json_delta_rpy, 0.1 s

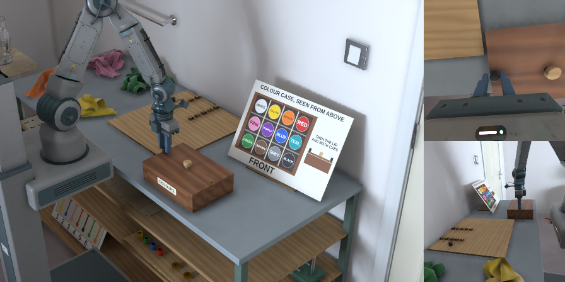R 365 -160 882, 0 0 -100, 2 -100 0, 26. Base. Camera -776 -1735 2108, 56 64 -53, 76 -65 0

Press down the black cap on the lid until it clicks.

{"arm": {"position": {"x": 0.3, "y": 0.2, "z": 2.4}}}
